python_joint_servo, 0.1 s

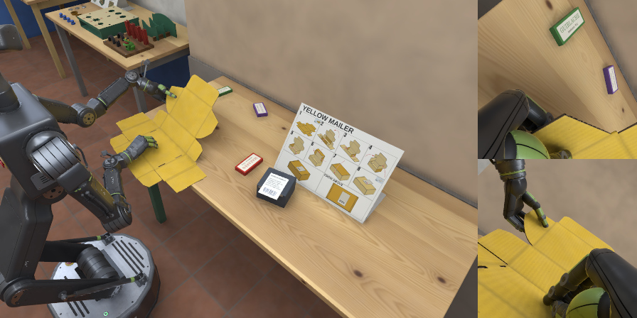R joints 12 10 -66 92 -77 -59 92, 456 49 810, 80 9 -59, 59 7 81, 0, tips 13 50 121, 23 52 126, 3 52 127, -13 48 122, -28 48 110. L joints 44 6 7 58 53 -71 60, 677 134 926, 17 -98 -10, -71 -19 67, 0, tips 16 -36 124, 22 -49 125, 4 -51 125, -14 -50 123, -27 -52 110. Torso joints 418. Base. Camera -73 -1050 1808, 51 51 -69, 71 -71 0
right.servo_j([0.212, 0.169, -1.158, 1.613, -1.340, -1.030, 1.599])
right.gripper.move(0.000)
right.move_thumb(0.013, 0.050, 0.121)
right.move_index(0.023, 0.052, 0.126)
right.move_middle(0.003, 0.052, 0.127)
right.move_ring(-0.013, 0.048, 0.122)
right.move_little(-0.028, 0.048, 0.110)
left.servo_j([0.766, 0.113, 0.117, 1.013, 0.920, -1.231, 1.049])
left.gripper.move(0.000)
left.move_thumb(0.016, -0.036, 0.124)
left.move_index(0.022, -0.049, 0.125)
left.move_middle(0.004, -0.051, 0.125)
left.move_ring(-0.014, -0.050, 0.123)
left.move_little(-0.027, -0.052, 0.110)
torso.move(0.418)
base.move(0.000, 0.000, 0.000)

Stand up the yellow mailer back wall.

right.servo_j([0.212, 0.168, -1.157, 1.591, -1.331, -1.026, 1.608])
right.move_thumb(0.016, 0.048, 0.122)
right.move_index(0.021, 0.044, 0.124)
right.move_middle(0.004, 0.046, 0.124)
right.move_ring(-0.013, 0.046, 0.122)
left.servo_j([0.725, 0.169, 0.040, 1.107, 1.018, -1.214, 0.992])
left.move_thumb(0.015, -0.048, 0.120)
left.move_index(0.021, -0.043, 0.122)
left.move_middle(0.004, -0.048, 0.123)
left.move_ring(-0.012, -0.044, 0.120)
left.move_little(-0.025, -0.048, 0.108)
torso.move(0.417)
